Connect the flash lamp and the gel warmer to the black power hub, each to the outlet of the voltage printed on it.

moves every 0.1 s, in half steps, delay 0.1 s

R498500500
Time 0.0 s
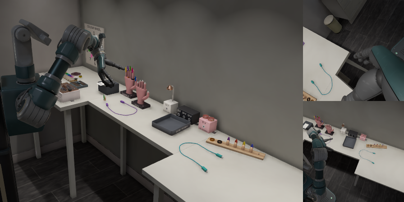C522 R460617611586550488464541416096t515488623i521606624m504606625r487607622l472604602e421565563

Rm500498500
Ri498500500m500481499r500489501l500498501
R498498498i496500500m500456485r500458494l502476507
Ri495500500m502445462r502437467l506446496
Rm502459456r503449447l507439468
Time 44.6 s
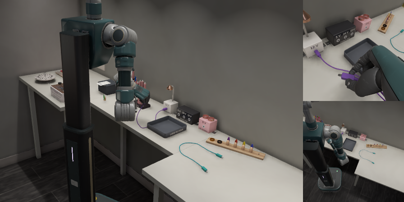C522 R500673662517588544593501462002t516534624i516557626m506545563r490543556l478542551e471647569

R589506439503528496500t500506499i500494499m500500501r500500501e521478459
R591518448503528496500i500494498m500499502r500499502l501499501
R596528455503528496500m500499503l501499502
R597534463505528495500t500507498i501492497
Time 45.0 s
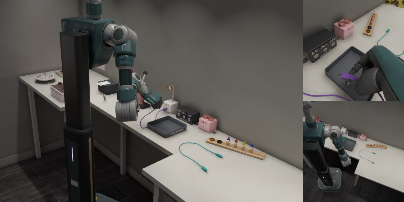C522 R520676651527587542584500446002t516534625i516558626m506544565r490542558l479541552e476643562

R598538469505528495500t501508497i502491497m500500501
R594542481505528495500t501510497i502490497m500501499r500500499l500501499
R593544499505528495500t501511497i502489497m500501498r500501498
R586548518505528493500t500511497i501488496
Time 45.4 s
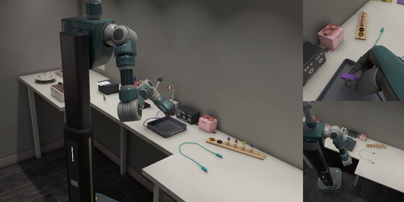C522 R540685646537584539572500431002t517534624i516558626m506545565r490542557l478541552e479645566

R580552535505526493500t501512496i502487495m500500498l500500499
R562546540503520492500e527524575
R543530533503516494500r500500499
R523516520
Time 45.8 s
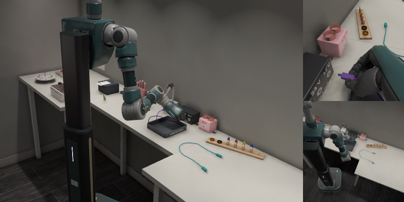C522 R554694653547581535561500420002t517534624i517557626m506545563r490543556l478541551e483650580

Rt500510497i501490497
R500500500500500500500t499507498i500493498
Rt499506498i500494498m500500502r500500501l501500501
R498498500m500499503r500499502l501500502
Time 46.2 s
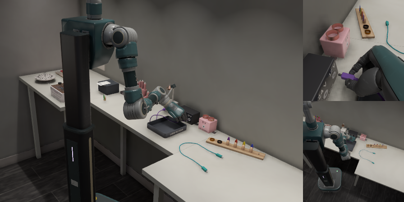C522 R555695654547581535559500420002t516534624i516558626m506545563r490543556l478541551e483650582

Rt500506499
Rm500500502r500499502l500499502
hold
R496498499
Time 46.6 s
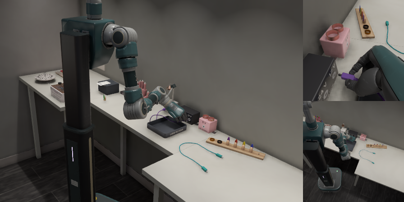C522 R555695654547581535559500420002t516534625i516558626m506544566r490542559l478541553e484650582

hold
hold
R498498500
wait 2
R500502500
R502506502500498498500
R505508505500496498500
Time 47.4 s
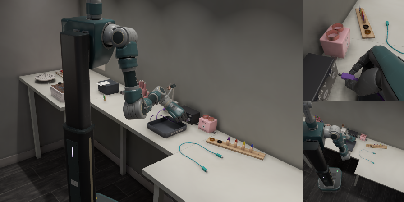C522 R556695654547581535560500420002t516534625i516558626m506544566r490542559l478540554e484650582

R507508505500494500500
R505506505
R504502503
R500500502
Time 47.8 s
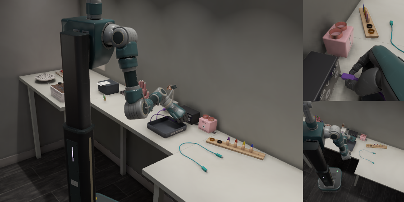C522 R557696656546581536562500421002t516534625i516558626m506544566r490542559l478540554e485650582

hold
hold
hold
R496500499507500493500
R496502499512500486500
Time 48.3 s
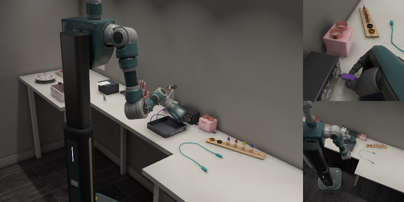C522 R557696656546581536562500421002t516534625i516558626m506544566r490542559l478540554e485650583

R496502499512500486500
R500500502510500487500
R502500502
R503500505
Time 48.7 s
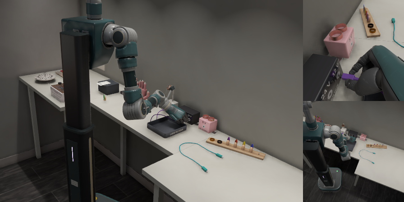C522 R557696656554573543562501421002t516534625i516558626m506544566r490542559l478540554e483650581

R503498505
R505498507t501507497
Rt501508497i501493498
Rt502509497i501491497m500500499r500501499l501501499
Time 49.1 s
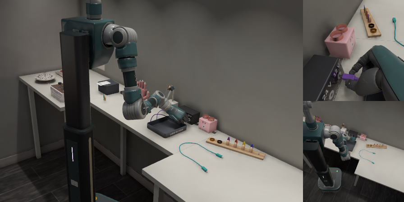C522 R558696657554573543562500421002t515534624i516558626m506544566r490542559l478540554e483650581

Rt502510497i502490497m500500498r500501498l501501498
R501500504t502511497i502489496m500500497
Rt502512497i502488496r500501498l500501498
R500500502
